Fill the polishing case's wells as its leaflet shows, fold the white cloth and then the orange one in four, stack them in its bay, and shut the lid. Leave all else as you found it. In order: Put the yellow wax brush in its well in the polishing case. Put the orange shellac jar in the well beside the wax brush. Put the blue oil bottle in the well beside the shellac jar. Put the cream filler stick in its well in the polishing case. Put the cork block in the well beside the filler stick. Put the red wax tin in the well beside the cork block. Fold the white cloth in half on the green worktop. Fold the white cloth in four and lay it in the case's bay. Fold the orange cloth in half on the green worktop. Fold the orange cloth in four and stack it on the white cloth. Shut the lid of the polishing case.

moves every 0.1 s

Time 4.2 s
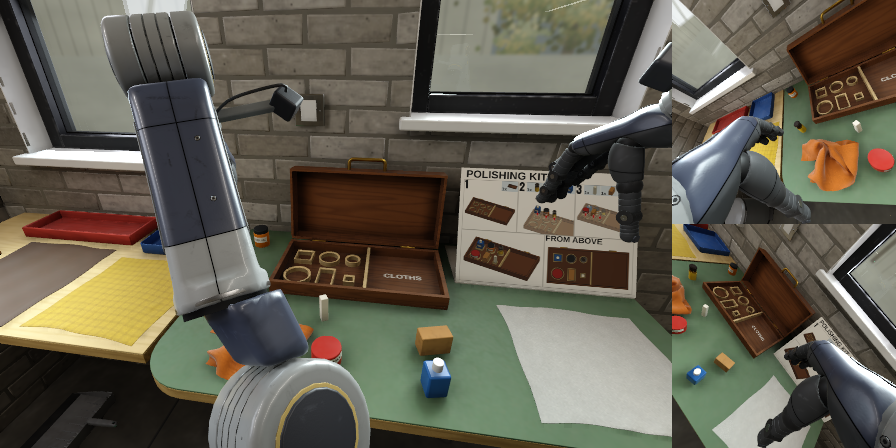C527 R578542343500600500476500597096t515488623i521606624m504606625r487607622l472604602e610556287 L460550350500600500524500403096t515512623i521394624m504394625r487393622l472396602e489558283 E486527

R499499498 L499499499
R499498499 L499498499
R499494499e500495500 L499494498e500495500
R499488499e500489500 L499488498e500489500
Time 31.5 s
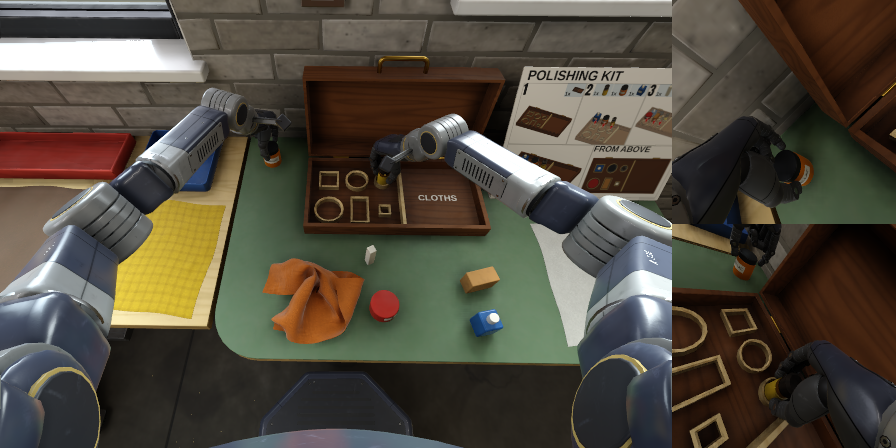C559 R528655381500600500445500583027t515525624i524566626m506567625r490542556l478542551e589590298 L455654401500600500481500402031t515484625i515420626m506456574r490460566l478461560e420591303 E500559

R500475499t500492500i500509500m500508500r500499502l500499501e505486505 L500503498t500497500i500505500
R500461499t500487500i500515500m500514500r500497503l500498505e507482505 Lt500496500i500506500
R500452499t500490500r500499506l500499504e508479506 L500499498t500495500i500506500
R500447499r500500504e507476507 Lt500498499i500503499
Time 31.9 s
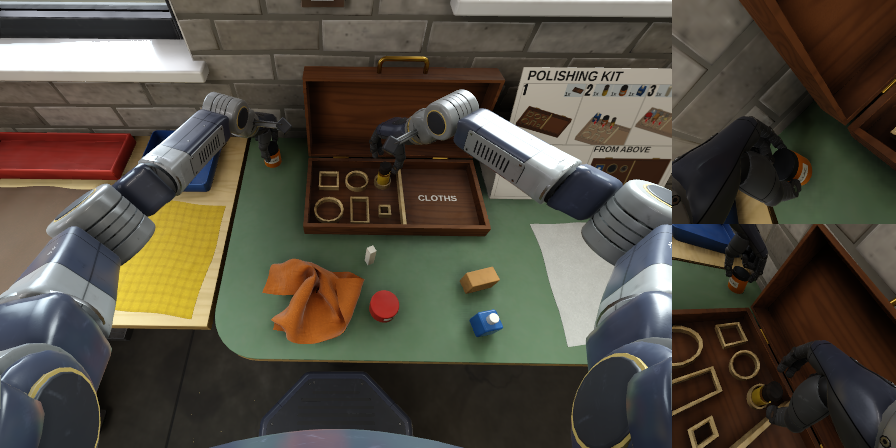C559 R528640381500600500445500583052t515513625i524580626m506580625r490540560l478540554e593582299 L455655400500600500480500402026t515482625i515425626m506457574r490460566l478461560e421592302 E500559

R500446497r500500503l501499504e507475506 Lt500493498i501508498m500500498r500500498l501500499
R504449489t500499500r500500502l501499504e512477500 Lt501487497i502514497m500500497r500500497l501500497
R510457478500501500500r500500502e518481492 L500497498t501485497i502514497m500500497r500500497
R516477465500502500500r500500502l500500502 L502489495501501500500m500500497r500500497l501500497
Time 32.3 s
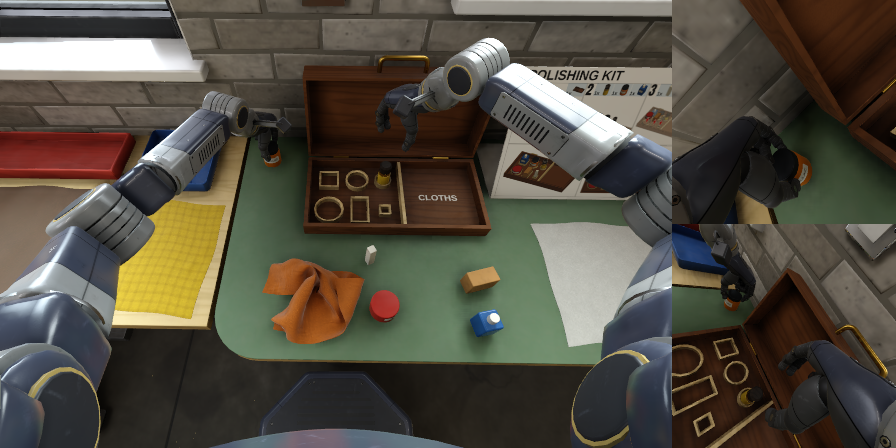C559 R530618376500600500445500584056t515511624i524582626m506582625r490540564l479539559e599572298 L455654400500600500481500402025t515481624i516426625m506456571r490460563l479461557e420591302 E500559

R521497455499504500500r500500502 L505480491501503500500i501514498m500500497r500500497
R523510451499505500500r500500502 L510474483500504500500m500500497r500500497l500500498
R523513451500505500500e525512459 L518472475500506500500t501486498i501514497m500500497r500500497l500500498e484497494
R523515452499506500500e523512457 L527477471500508500500
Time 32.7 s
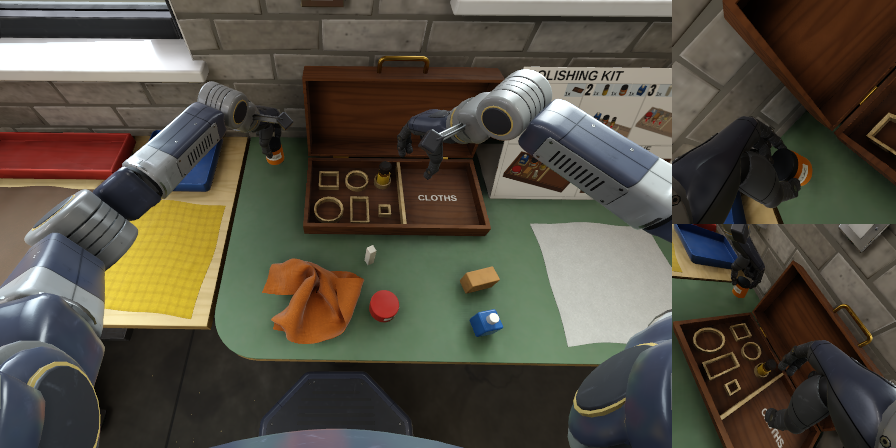C559 R540620356500600501451500587056t515511624i524582626m506582625r490540566l478539560e612576282 L459645394500600500474501403025t515481624i515426626m506456568r490460560l479461554e414591299 E500559

R522516452499506500500e519513454 L534483471500509500500m500500497r500499497l500499498
R522516452499506500500e515514451 L541490474499509500500
R523515452500507500500e512511447 L544494478499510500500t501485497m500500497l500499498
R523515452500507500500 L546497481500510500500
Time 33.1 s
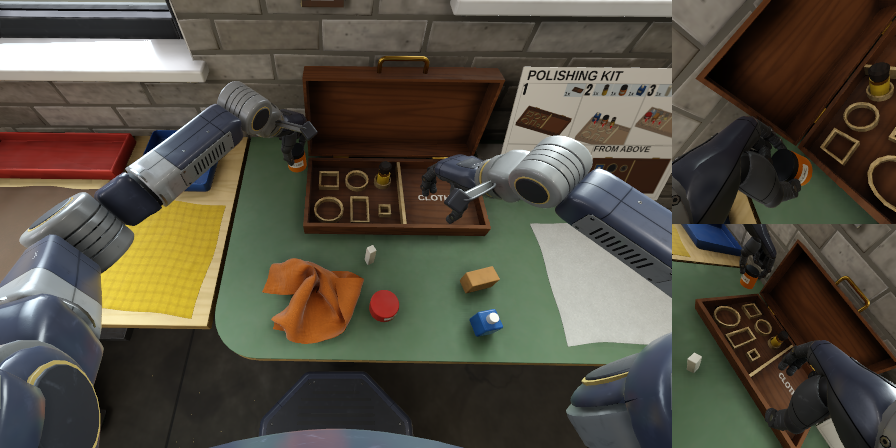C559 R550627336500600501460499592056t515511624i524582626m506582625r490540566l478539560e619582259 L477640383500600500461500408025t515482624i515427625m506456564r491459557l479459552e415592300 E500559

R522515452499507500500 L546498483500510500500m500499498r499499499l500499499
R522515452499507500500 L547501486500510500500
R522514453499506499500e497494437 L546503491500509499500e526496513
R520512458500505499500e499477446 L540505497500507499500r500498499e526494512
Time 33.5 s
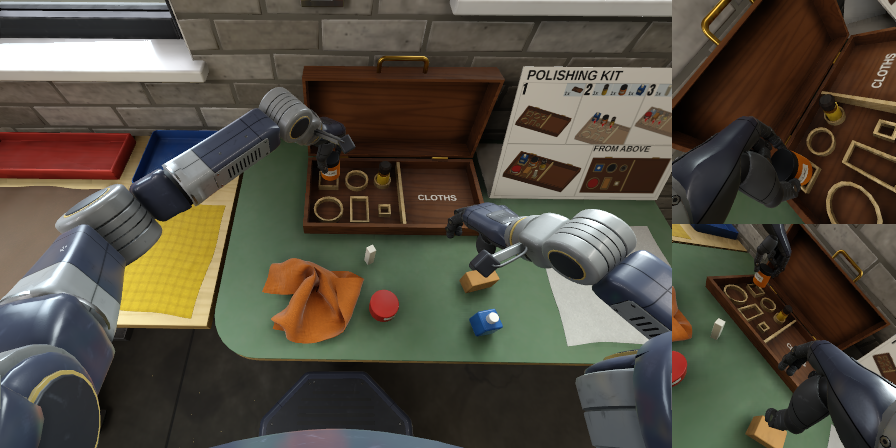C559 R560634316500600500470500595056t515511624i524582626m506582625r490540566l478539560e619583231 L497641378500600500448500415025t515482624i515427625m506455562r490459556l478459551e424592304 E500559

R518512462500505500500e502461459 L533506502500505500500
R518512462499505500500e509436477 L526507505500504500500
R519513460499505500500e512417496 L520506507
R517511462e505426504 L512504507501501499500
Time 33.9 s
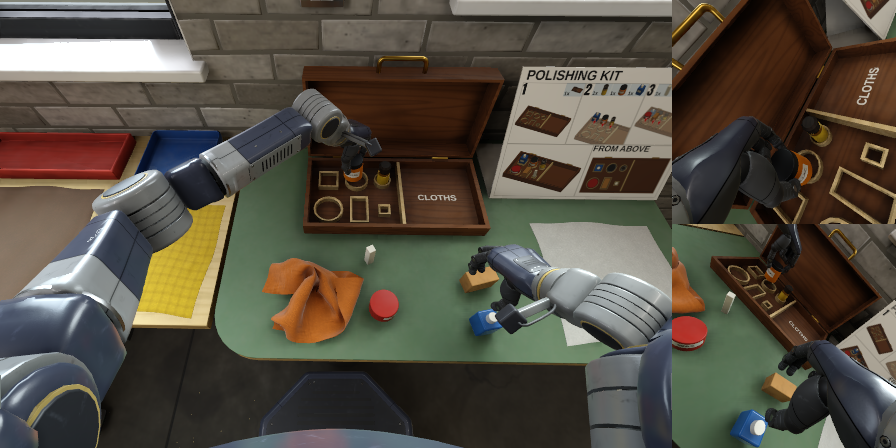C559 R568639299501600500477500597056t515511624i524582626m506582625r490540566l478539560e621557218 L510644380500600500443500418025t515482624i515427625m506455562r490457556l478458551e434590308 E500559

R512508470500502500500e500451506 L505501503
R507505480e500471508
R502502491e501488506
R500500498499500500500e501498504
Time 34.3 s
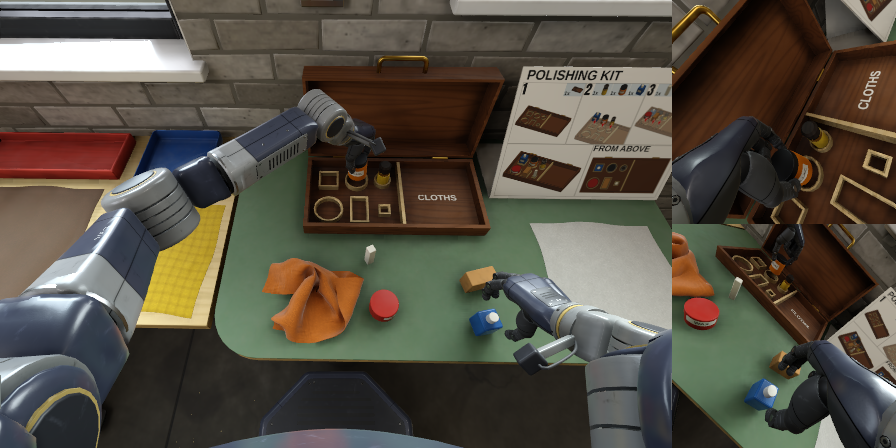C559 R572642290500600500479500598056t515511624i524582626m506582625r490540566l478539560e621543220 L511644381501600500443501418025t515482624i515427625m506455562r490457556l478458551e436589309 E500559

Re502500501 L499500499
R500499500500500500500
hold
hold
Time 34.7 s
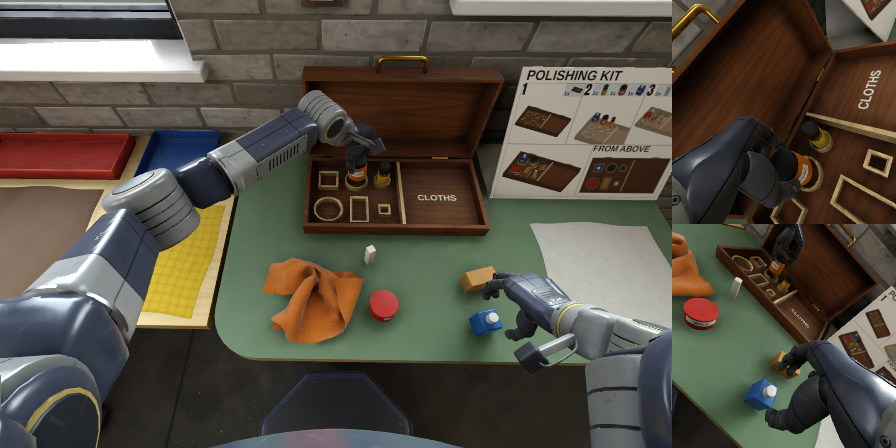C559 R572642290500600500479500598056t515511624i524582626m506582625r490540566l478539560e621543219 L511645381501600500443501418025t515482624i515427625m506455562r490457556l478458551e436590309 E500559

hold
R499500499
R498500499 L498499499
hold
L498498499
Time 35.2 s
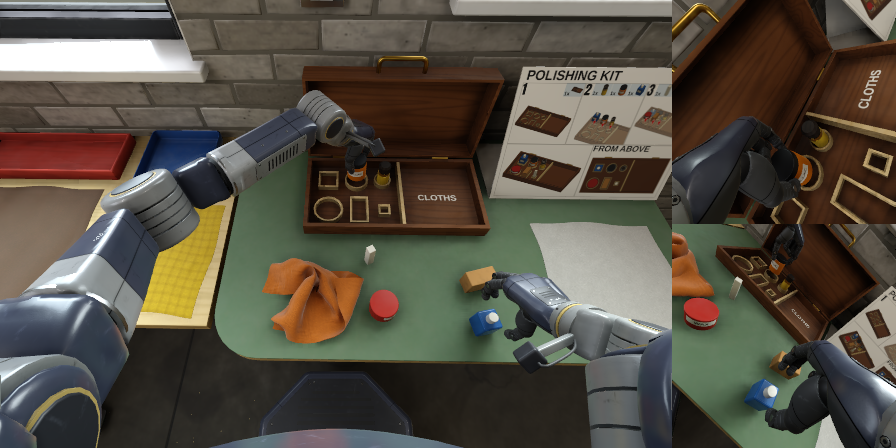C559 R572642290500600500479500598056t515511624i524582626m506582625r490540566l478539560e621544219 L511645381501600500443501418025t515482624i515427625m506455562r490457556l478458551e436590308 E500559

hold
R499499499
L499500499
L499504500
L499509500
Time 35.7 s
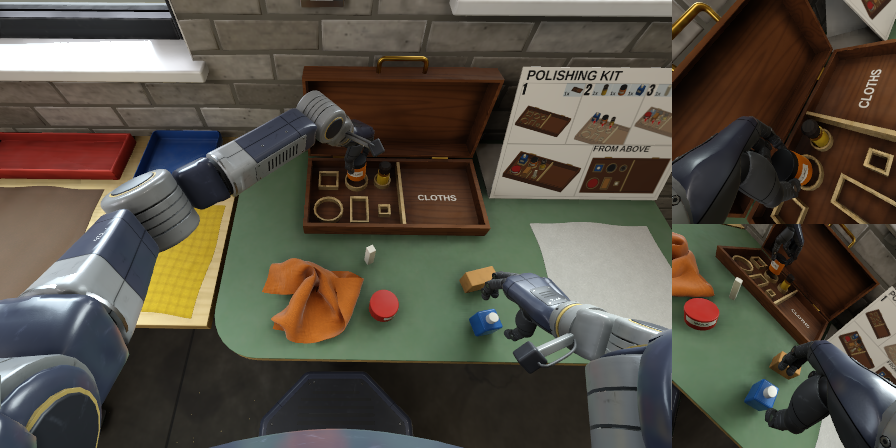C559 R572642290500600500479500598056t515511624i524582626m506582625r490540566l478539560e621544219 L511645382501600500443501418025t515482624i515427625m506455562r490457556l478458551e436590308 E500559

L499512499
L499512499
L499511499
L499511499
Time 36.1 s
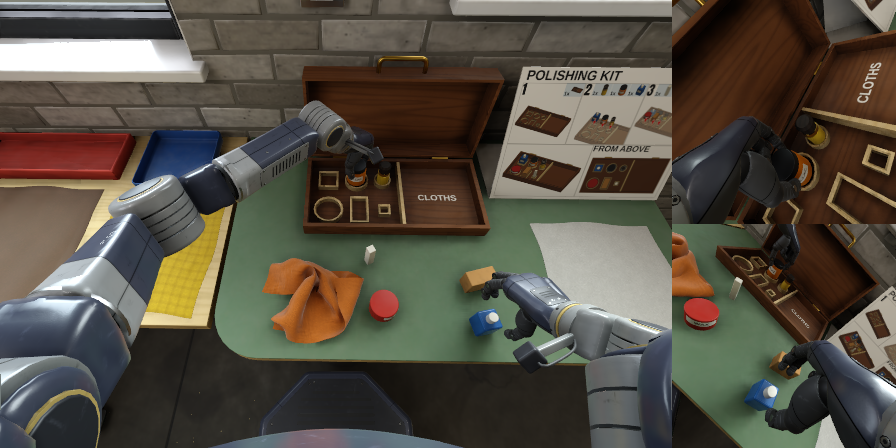C559 R572642290500600500479500598056t515511624i524582626m506582625r490540566l478539560e621544220 L511650382501600500442501418025t516482624i515427625m506455562r490457556l478458551e437592308 E500559

L497509499500500501500
hold
L495506501
hold
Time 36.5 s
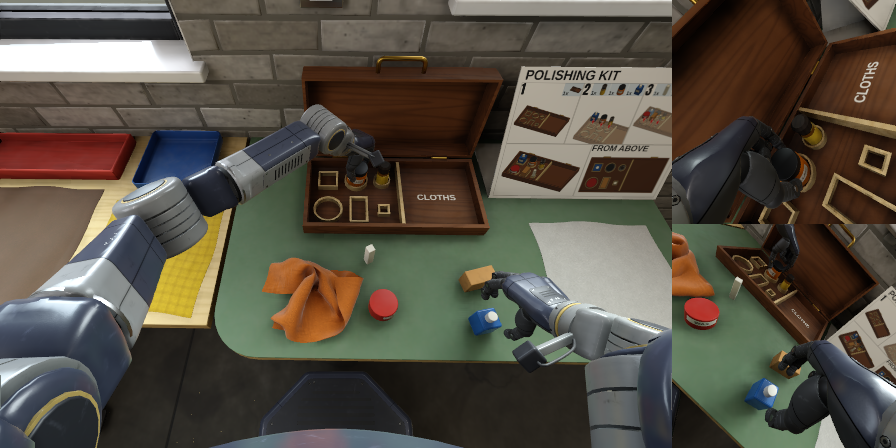C559 R572642291500600500479500598056t515511624i524582626m506582625r490540566l478539560e621544220 L512652382501600501442501418026t518483624i516428625m506455562r490457556l478458551e438592308 E500559

Lt497485498i501512498
L496504500
L497503499
L498503499
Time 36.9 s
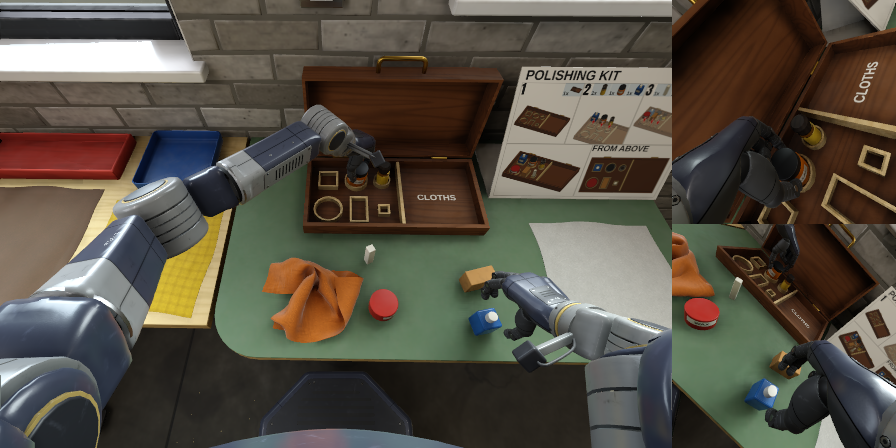C559 R572642291500600500479500598056t515511624i524582626m506582625r490540566l478539560e621544220 L512652381501600501442501418026t517482624i516427625m506455562r490457556l478458551e438592308 E500559

L499502499
L501500499
L499499498
L498500499t502485497i501514497
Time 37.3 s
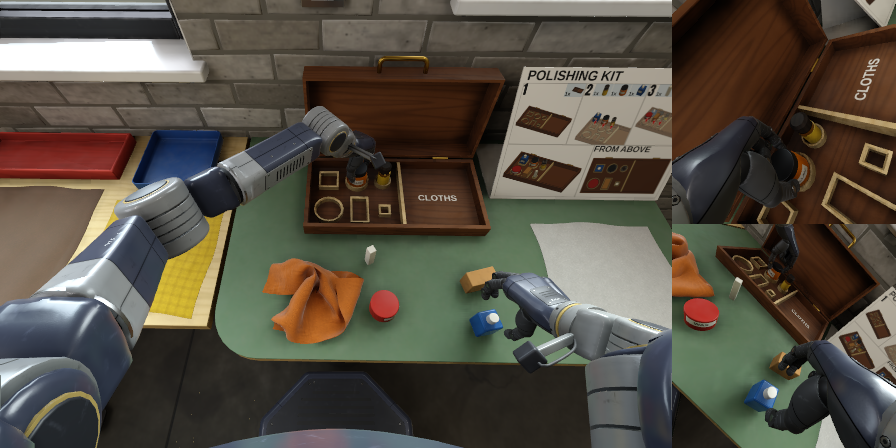C559 R572642290500600500479500598056t515511624i524582626m506582625r490540566l478539560e621544219 L512653381500600500442500418025t514482624i515426625m506455562r490457556l478458551e439593307 E500559

L497500500
L496499501
L495499501
hold
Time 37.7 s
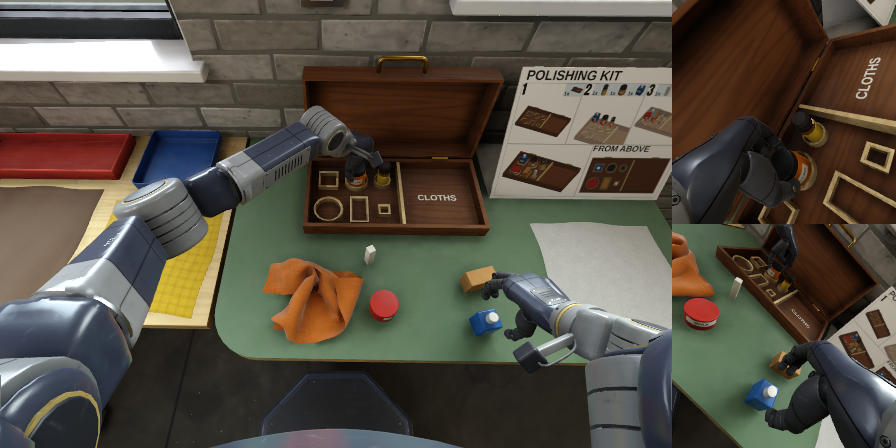C559 R572642290500600500479500598056t515511624i524582626m506582625r490540566l478539560e621544220 L511653382500600500442500418025t515481624i515427625m506455562r490457556l478458551e438593307 E500559

hold
hold
R499507500499501500500t500505500i500495500m500495500 Lt500492499i501508499
R499516500497502501500 Lt500499500i500501500
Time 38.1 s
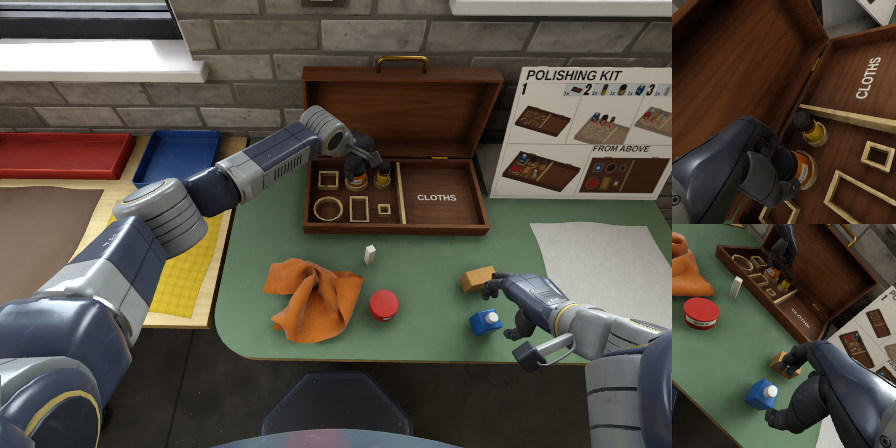C559 R572644290500600499479501598054t515512625i524581626m506581625r490540566l478539560e621545220 L511653382500600500442500418026t515481624i515426625m506455562r490457556l478458551e438593307 E500559

R500521500495503501500t500505500i500495500m500495500 Lt500501500i500499500
R500521501495503501500t500504500i500494500m500495500 L499499499t500503500i500498500
R499519501496503501500t500504500i500494500m500495500 L499490499t500504500i500497500
R499515500497502501500t500504500i500493500m500495500e503514506 L499477499t500507500i500493500m500501502r500501502l500501501
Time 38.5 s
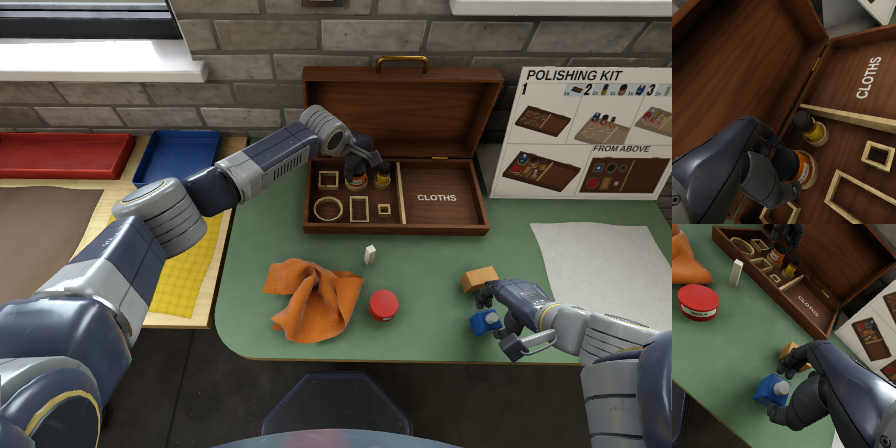C559 R572653291498600492484508598040t515518625i524573626m506574625r490540566l478539560e624552226 L510651382500600500442500418030t515485624i515423625m506455562r490457556l478458551e438592307 E500559

R499508499t500504500i500493500m500495500e501509502 L499464498t500506500i500492500m500501506r500502504e492486507
Rt500504500i500496500m500495500e500504501 L497457494i500495500m500500507r500501503l501502505e488484507
Rt500501500m500499500 L493457483500502500500m500500506r500501506l501501504e481489502
Rt500507499i499496499m500498499r500500499l500500499 L488463471499504500500m500500506e473496496
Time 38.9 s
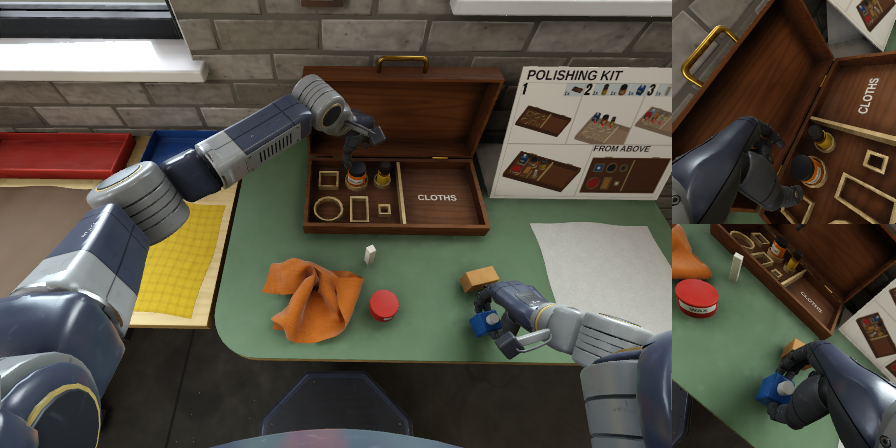C559 R572655291497600491484509598036t515519625i524569626m506570626r490540566l478539560e624555226 L509635379500600501442501419039t515490624i515416625m506456570r490459561l479461555e431587309 E500559

Rt501513497i499493498m500496498r500500497l501500497 L483478461499506500500r500500504l500500502e468504489
R499498499t501516497i499491498m500493498 L480492454500509500500r500500502e466512482
R499489499r500500497l501501497 L480499451500512500500m500500501r500500502l500500502e466514478
R497478501500501500500t501515497i498490498m500493498r500500497l501500497 L480502451499513500500e468513476
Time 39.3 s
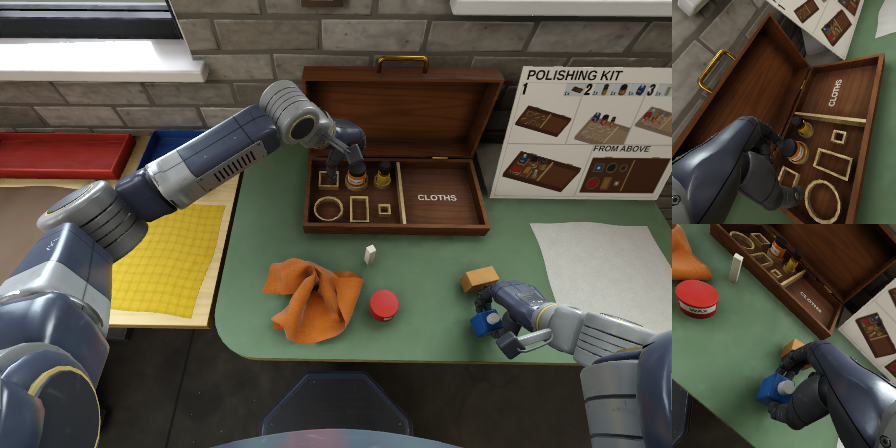C559 R572653291497600491484509598033t515521624i524568626m507570625r490540563l479539557e624553226 L502629360500600501432501427039t515491624i515416625m506456574r490459565l478461557e417591302 E500559

R491469508r500500497l500500498 L479503451499514500500l500500502e470512474
R483466516500501500500t502516497r500500497l500500498 L479503450499515500500e471512472
R474476525500501500500 L479503451499514500500e473511470
R467488532500502500500r500501497l500501498 L480503452499513500500e475509469
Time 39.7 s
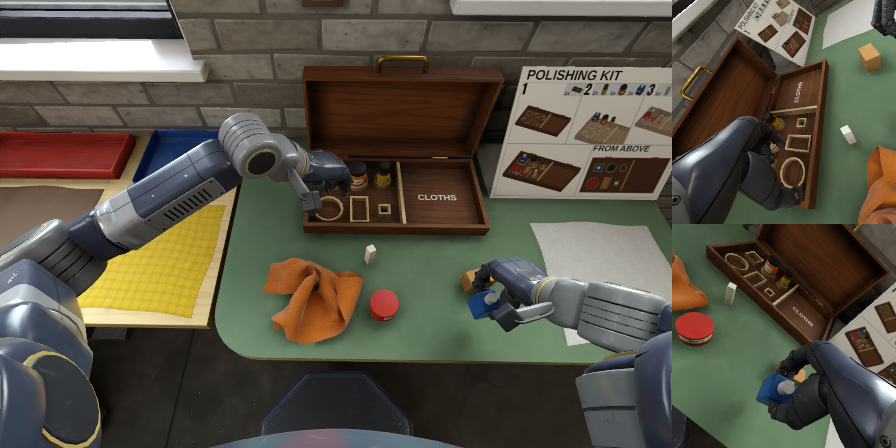C559 R565641298497600491486509599033t515521624i524568626m507569625r490540559l479540554e625545238 L493630339500600501418501442039t515491624i515416625m506456574r490459566l478461559e404596290 E500559

R464496536500502500500 L481503454499512500500l501500500e477507469
R464499536500502499500 L483502457499510500500e480506470
R463499536500502499500m499493498r499501499l500501499 L487501466499507500500e486504476
R463499535500502500500 L491501476499504500500e491502483
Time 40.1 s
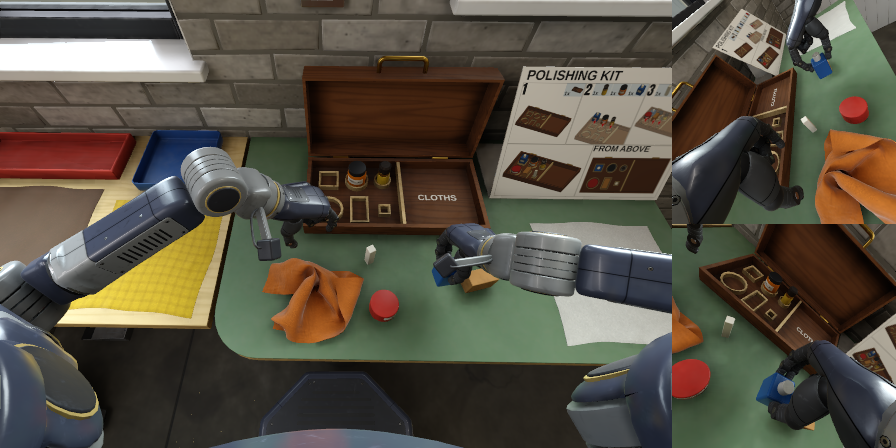C559 R550640314497599490489510599033t515521624i524568626m506569625r490541557l479541552e623558265 L486630322500600501411500454039t515491624i515416625m506456574r490459566l479461559e395599276 E500559

R463500535501502500500 L495501487
R463500536501502500500r500501499l500501499
R464499536501503500500
R464499536e467511542
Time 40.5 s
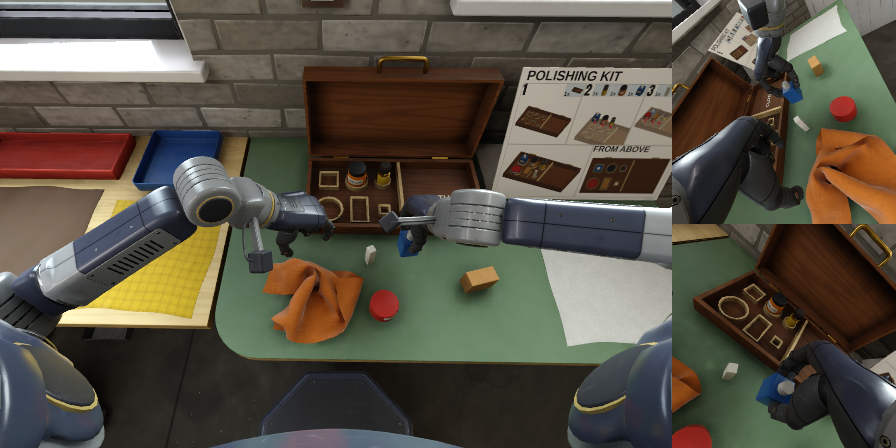C559 R534640329497599490493509599033t515521624i523568626m506569625r490542556l478542551e611567287 L485631319500600500410500456039t515491624i515416625m506456574r490459566l479461559e394599274 E500559

R463499535500502500500e465505540
R463498536500502500500e463504536
R464499536501503500500e462505531
R465500536e462504527
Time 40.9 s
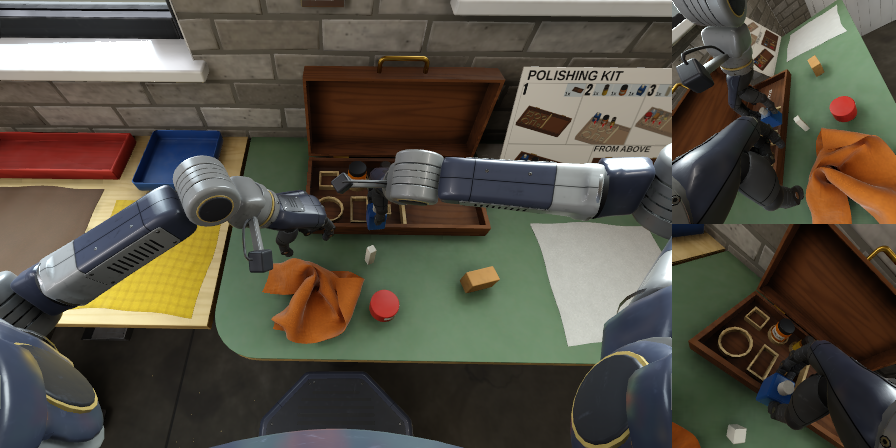C559 R518640345497599490496510599033t515521624i523568626m506569625r490542556l478542551e595569303 L485631318500600500410500456039t515491624i515416625m506456574r490459566l479461559e395599274 E500559

R466500537501502501500e462504523
R468501538501502501500e461504520
R471504540501502500500e460505517
R474506542501502500500e460505514
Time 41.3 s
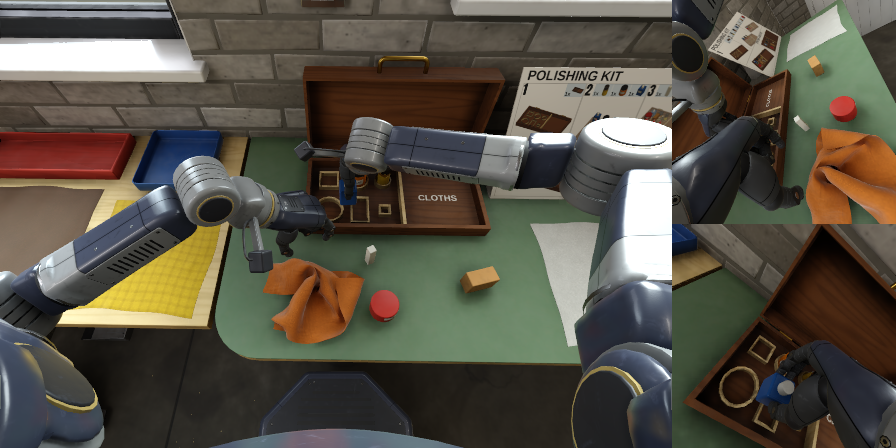C559 R503641363496599490499510600033t515521624i523568626m506569625r490542556l478542551e577570312 L485631318500600500410500456039t515491624i515416625m506456574r490459566l479461559e395599274 E500559

R478507541e462504511
R482506538501501500500e463504508
R487505530e469504505
R491503520
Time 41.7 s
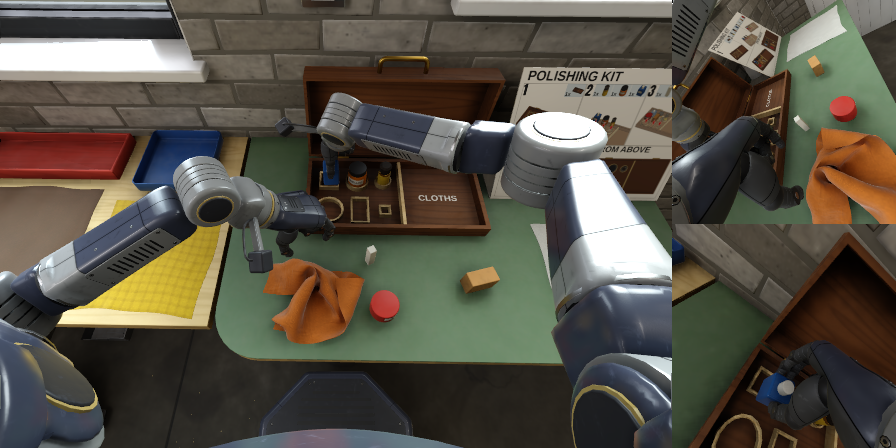C559 R494645379496599490501510600033t515521624i523568626m506569625r490542556l478542551e562572316 L485631318500600500410500456039t515491624i515416625m506456574r490459566l479461559e395599274 E500559

R497501510
hold
hold
R501499499
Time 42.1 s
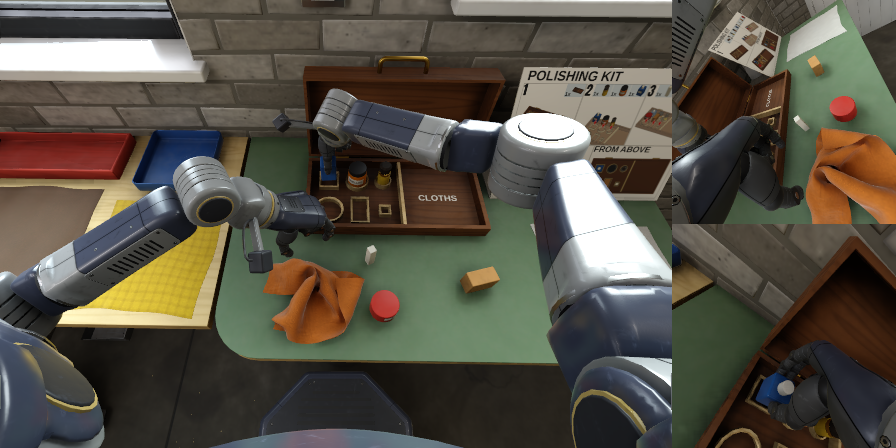C559 R493645382496600491501509600033t515521624i523568626m506569625r490542556l478542551e559573316 L485631318500600500410500456039t515491624i515416625m506456574r490459566l479461559e395599274 E500559

Rt501515497r500501500
L500500499
R501499499
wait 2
R502504499
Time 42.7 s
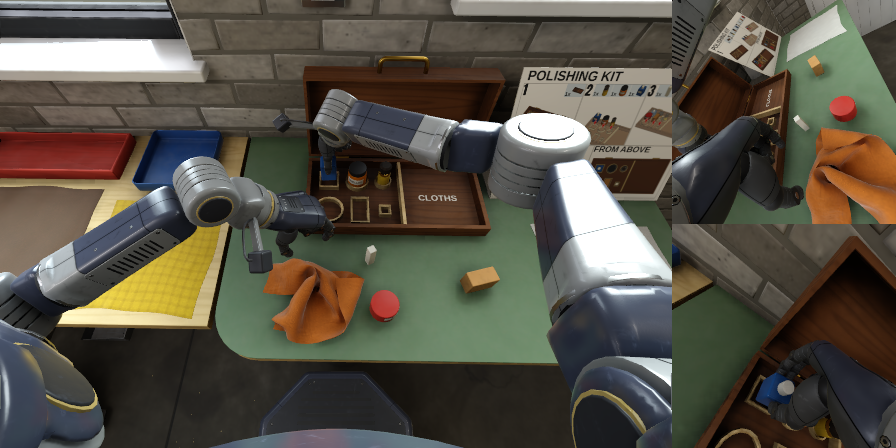C559 R493645382496600491501509600033t515521624i523568626m506569625r490543556l478542551e559573316 L485631318500600500410500456039t515491624i515416625m506456574r490459566l479461559e395599274 E500559

R502510499500501500500
R501512499
R500512499
R501512499
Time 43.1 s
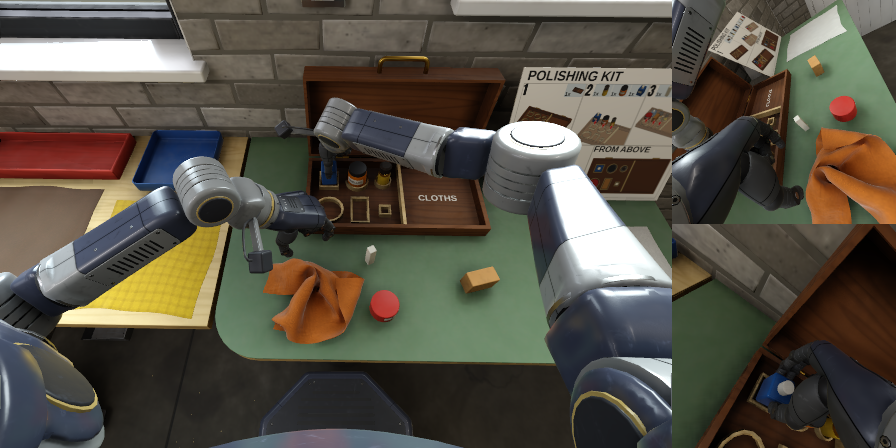C559 R494650382496600491502509600033t515521624i523568626m506569625r490543556l478542551e558575315 L485631318500600500410500456039t515491624i515416625m506456574r490459566l479461559e395599274 E500559

R501510498
R501505499
hold
hold
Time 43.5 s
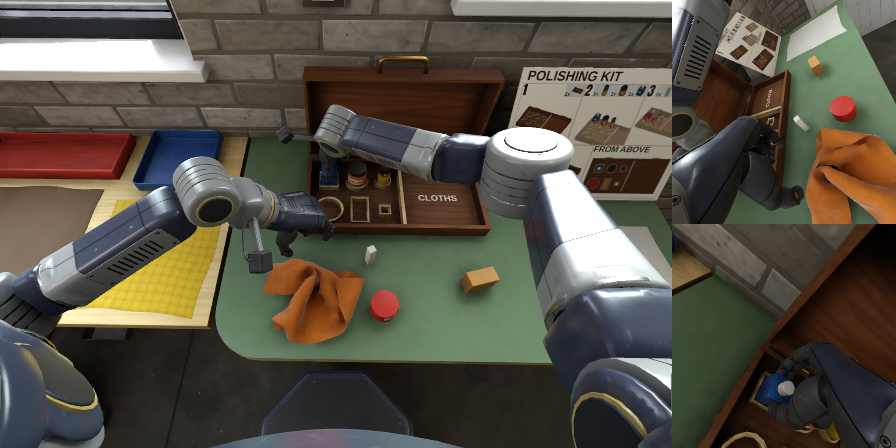C559 R494653382496600491502509600033t515520624i523568626m506569625r490543556l478542551e557577315 L485631318500600500410500456039t515491624i515416625m506456574r490459566l479461559e395599274 E500559

hold
Rt500512498i500493499m500496499 Lt500496500i500504500
R501501498t500504500i500498500m500499500 Lt500488500i500512500
Rt500499500i500501500m500501500 Li500512500
Rt500498500i499502500m500502500 Lt500498500i501502500
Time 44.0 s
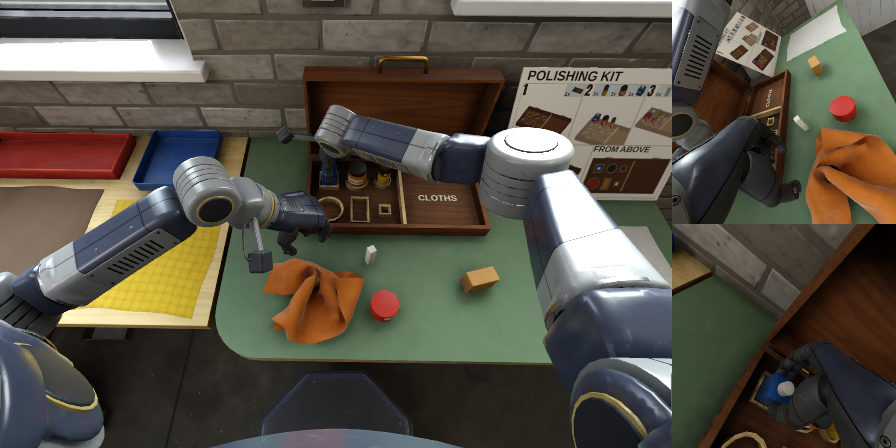C559 R494653382496600491502509600035t515519625i524569626m506570626r490543556l478542551e557577315 L485631318500600500410500456025t515481624i515426625m506457574r490459566l479461559e395599274 E500559

Rt500497500i500503500m500503500 Lt500494499i501506499m500500499r500500499l500500499
Rt500496500i500504500m500504500 Lt500498500i500502500m500500501r500501501l500501500
R500499499t500494500i500512499m500509500r500498503l501498502 Lt500497500m500500501l500500501
Rt500496500i500510499r500497504l500499503 Lt500497500i500504500m500499500r499500500l500500501
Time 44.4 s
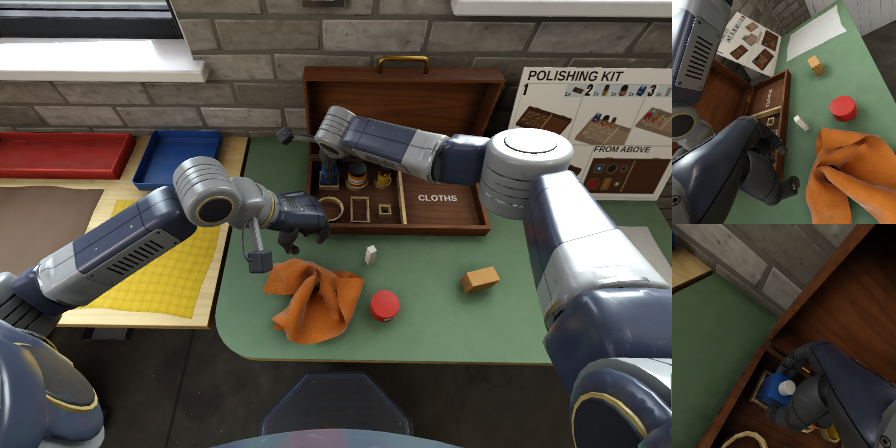C559 R494654382496600491502509600046t515514625i524575626m506575626r490542557l478542551e557577315 L485631318500600500410500456021t515478624i515428625m506457574r490460566l479461559e395599274 E500559

Rt500499500i500506500r500498506l501498505 Lt500499500i499500500m500499500r500499500
Ri500501500l500499503 Li500499500m499500500
Ri500499500l501498503 Lm500501500
Rr500500502l501499503
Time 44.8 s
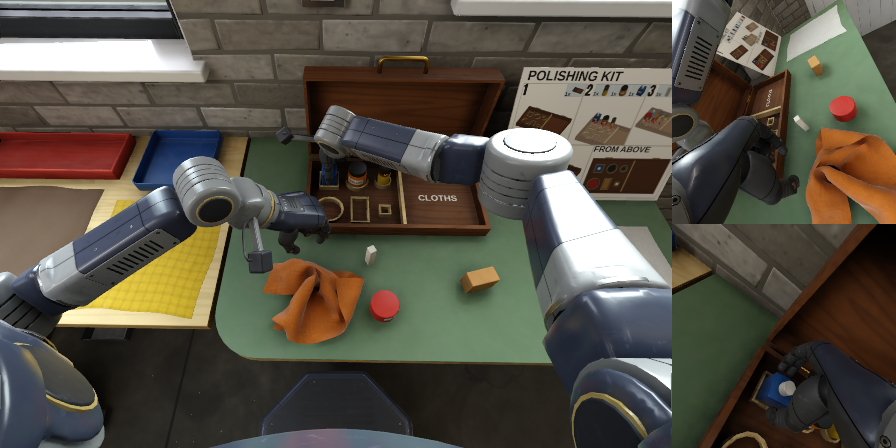C559 R494654382496600491502509600052t514513625i524581626m506580626r490540563l479539557e557577315 L485631318500600500410500456019t515477624i515429625m506457574r490459566l479461560e395599274 E500559

R501497499r500500502
R502489498r500500502 Lr500501500
R504479496500499500500r500500502l500500501e509488503
R510470491501498500500e521483502
